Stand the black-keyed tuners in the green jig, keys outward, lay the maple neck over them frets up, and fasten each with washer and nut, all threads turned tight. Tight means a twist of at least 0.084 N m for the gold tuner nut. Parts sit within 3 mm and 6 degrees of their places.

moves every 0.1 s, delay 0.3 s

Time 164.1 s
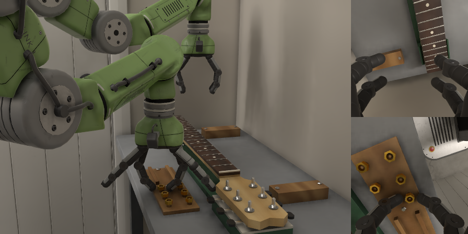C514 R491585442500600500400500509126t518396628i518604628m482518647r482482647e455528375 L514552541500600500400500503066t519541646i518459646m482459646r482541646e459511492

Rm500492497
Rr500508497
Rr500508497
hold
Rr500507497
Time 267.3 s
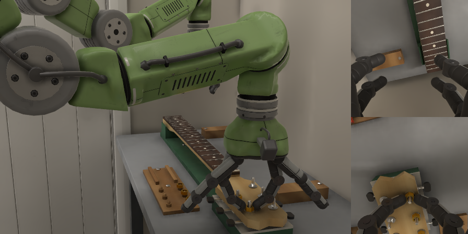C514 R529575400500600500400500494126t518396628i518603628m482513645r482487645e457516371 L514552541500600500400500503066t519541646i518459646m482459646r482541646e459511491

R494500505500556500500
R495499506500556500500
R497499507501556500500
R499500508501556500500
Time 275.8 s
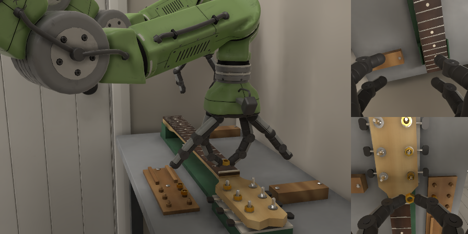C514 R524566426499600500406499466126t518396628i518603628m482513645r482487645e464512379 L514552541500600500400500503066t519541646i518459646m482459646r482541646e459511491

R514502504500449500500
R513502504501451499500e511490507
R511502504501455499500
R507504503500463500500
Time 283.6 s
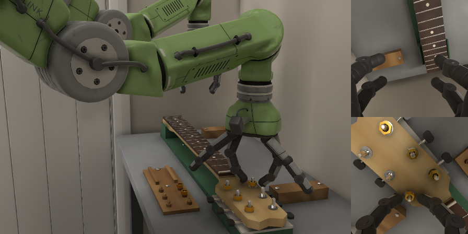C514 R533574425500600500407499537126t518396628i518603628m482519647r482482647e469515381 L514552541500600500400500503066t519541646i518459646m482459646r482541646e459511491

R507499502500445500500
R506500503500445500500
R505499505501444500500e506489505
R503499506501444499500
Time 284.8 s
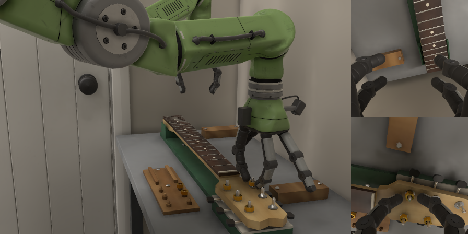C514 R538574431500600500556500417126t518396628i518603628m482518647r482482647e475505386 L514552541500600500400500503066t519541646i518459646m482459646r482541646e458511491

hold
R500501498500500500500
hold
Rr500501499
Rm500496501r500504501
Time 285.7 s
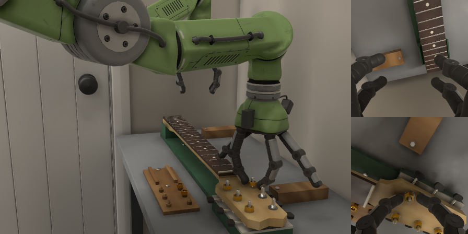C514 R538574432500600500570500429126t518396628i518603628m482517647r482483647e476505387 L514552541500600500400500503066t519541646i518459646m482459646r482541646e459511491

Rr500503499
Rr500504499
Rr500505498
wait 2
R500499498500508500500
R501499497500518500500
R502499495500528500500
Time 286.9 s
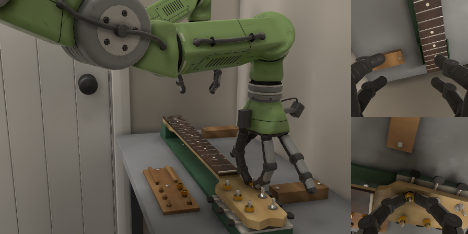C514 R539575430500600500543500410126t518396628i518603628m482513645r482487645e476506386 L514552541500600500400500503066t519541646i518459646m482459646r482541646e458511491

R497499491500554500500e497503496
R496499492500554500500
R494500493500554500500
R493499494500554500500
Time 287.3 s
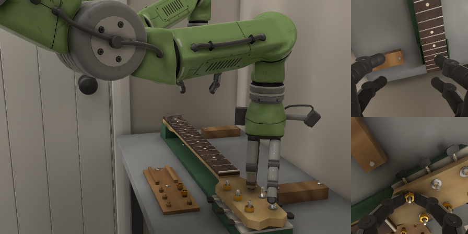C514 R539575427500600500467500406126t518396628i518603628m482513645r482487645e474509385 L514552541500600500400500503066t519541646i518459646m482459646r482541646e458511491

R492499495500554500500
R491500497500554500500
R491500499500554500500
R491500500500554500500
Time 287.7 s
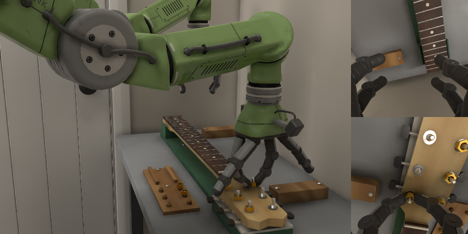C514 R536575425500600500408500461126t518396628i518603628m482513646r482487645e472511382 L514552541500600500400500503066t519541646i518459646m482459646r482541646e458511491

R492500502500554500500
R493499504500555501500
R494499505500555501500
R495499506500554500500
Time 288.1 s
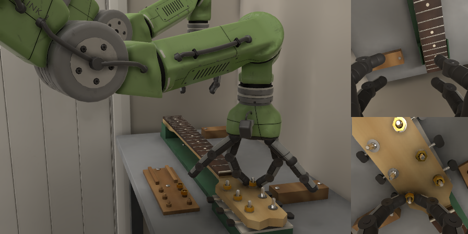C514 R533575425501600500409501541126t518396628i518603628m482513645r482487645e469515381 L514552541500600500400500503066t519541646i518459646m482459646r482541646e458511491

R496500506500554500500
R498500507500554500500
R500499507500554500500
R501499506500554500500
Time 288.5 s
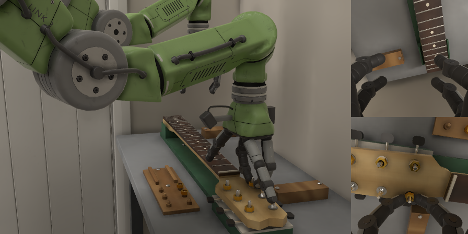C514 R531575427500600500469500595126t518396628i518603628m482513645r482487645e469518382 L514552541500600500400500503066t519541646i518459646m482459646r482541646e458511491

R503499506500555499500
R504500505500554499500
R505499504501554500500
R506499502501554500500
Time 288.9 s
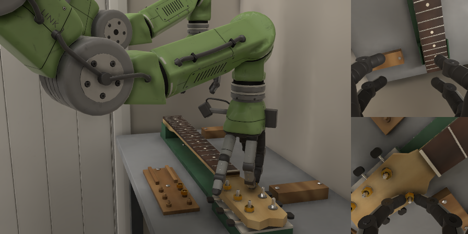C514 R531575431500600499550501587126t518396628i518603628m482513646r482487645e470520384 L514552541500600500400500503066t519541646i518459646m482459646r482541646e458511491

R507499501500551500500
R504499500500532500500
hold
hold
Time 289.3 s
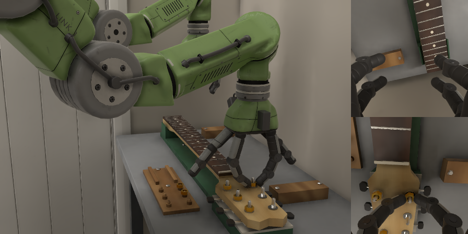C514 R534575433500600500597500523126t518396628i518603628m482513645r482487645e473521386 L514552541500600500400500503066t519541646i518459646m482459646r482541646e458511491

hold
Rm500503499r500497499
hold
Rm500503499r500497499
Rm500505500r500495500
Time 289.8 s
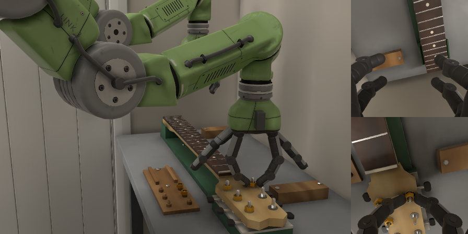C514 R534575433500600500600500504126t518396628i518603628m482514646r482487645e474521386 L514552541500600500400500503066t519541646i518459646m482459646r482541646e458511491

Rm500503502r500497502
Rm500501501r500499501
Rm500499501r500501501
Rm500499501r500500501
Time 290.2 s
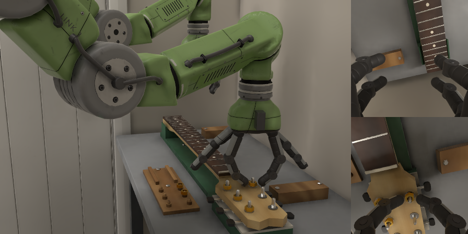C514 R535575433500600500600500505126t518397628i518603628m482518645r482483644e474521386 L514552541500600500400500503066t519541646i518459646m482459646r482541646e458511491

Rr500500501
hold
Rr500500501
hold
R499500499500498500500
R498498498500488500500r500499501
R496496498500476499500
R494497497501461500500e495495497
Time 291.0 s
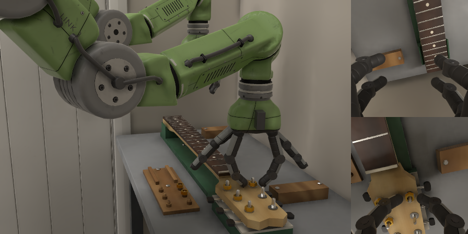C514 R535575433500600500600500505126t518396628i518603628m482518647r482482647e474521386 L514552541500600500400500503066t519541646i518459646m482459646r482541646e458511491

R492499495500449500500r500501500e494494496
R492500493500444500500r500501499e494495495
R493500493500443500500
R495499492500443500500
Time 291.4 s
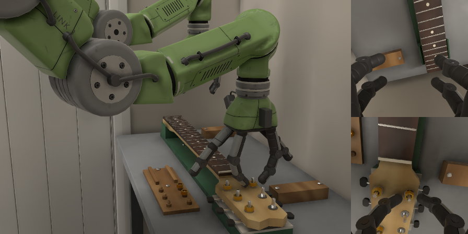C514 R533574432500600500587500549126t518396628i518603628m482518647r482481648e472520385 L514552541500600500400500503066t519541646i518459646m482459646r482541646e458511491

R497500491500443500500
R499500491500443500500
R501499491500444500500
R502499491500444500500
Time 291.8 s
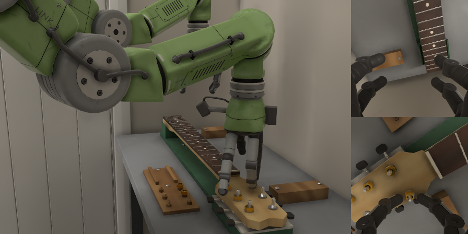C514 R530574429500600500519500598126t518396628i518603628m482518647r482482647e469519383 L514552541500600500400500503066t519541646i518459646m482459646r482541646e458511491

R504500492500443500500
R505500494500443500500e504490501
R506499495500443500500
R507499496500443500500
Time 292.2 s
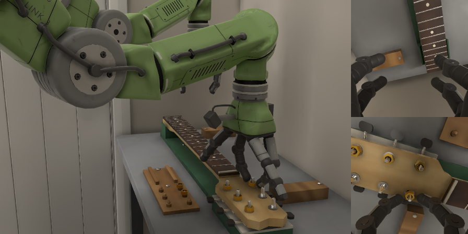C514 R531574426500600500438500578126t518396628i518603628m482518647r482482647e468517381 L514552541500600500400500503066t519541646i518459646m482459646r482541646e459511491

R508499498500444499500
R507499500500443499500
R507499501500443500500
R506499503500444500500
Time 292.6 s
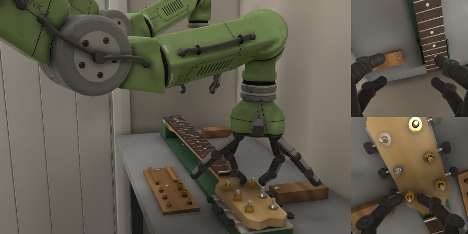C514 R535574424499600500400499503126t518396628i518603628m482518647r482482647e470513381 L514552541500600500400500503066t519541646i518459646m482459646r482541646e458511491

R505500505500443500500
R504500506500443500500
R502499506501443500500
R500499507501444500500
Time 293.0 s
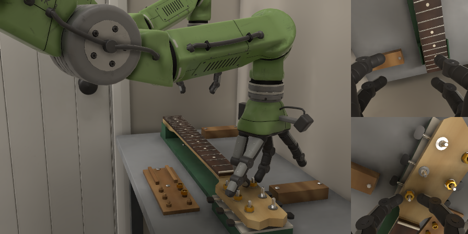C514 R538574426500600500433499426126t518396628i518603628m482518647r482482647e473510383 L514552541500600500400500503066t519541646i518459646m482459646r482541646e458511491

R499499507501443499500e503490504
R497499507501443499500
R495500506500448500500
R497502502500468500500
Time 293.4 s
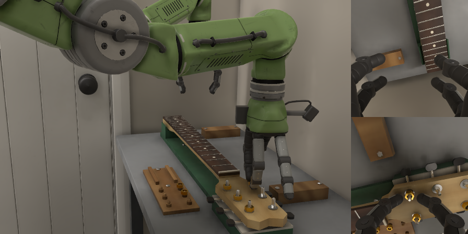C514 R539574429500600500514500401126t518396628i518603628m482518647r482482647e475507385 L514552541500600500400500503066t519541646i518459646m482459646r482541646e458511491

R499503500
hold
R499501499500500500500
hold
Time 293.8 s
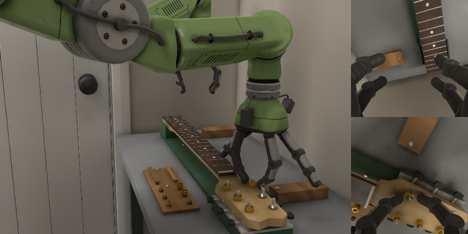C514 R538574432500600500568500427126t518396628i518603628m482518647r482482647e475504386 L514552541500600500400500503066t519541646i518459646m482459646r482541646e458511491

hold
Rm500492497r500508497
hold
hold
Rm500496499
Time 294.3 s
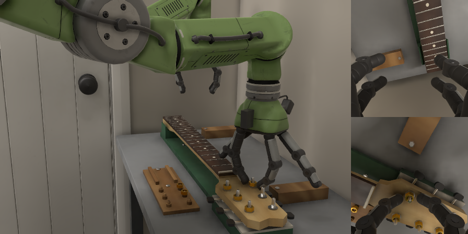C514 R538575432500600500569500427126t518396628i518603628m482518647r482482646e475504387 L514552541500600500400500503066t519541646i518459646m482459646r482541646e458511491

Rm500495498
hold
Rm500494498
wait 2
R500499498500508500500
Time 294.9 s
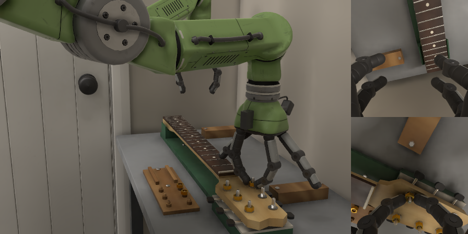C514 R538575432500600500569500427126t518396628i518603628m482513645r482487645e475504387 L514552541500600500400500503066t519541646i518459646m482459646r482541646e458511491

R501499497500518500500
R501499495501528500500
R501499494500537500500
R501499492500546500500
R500499491500552500500
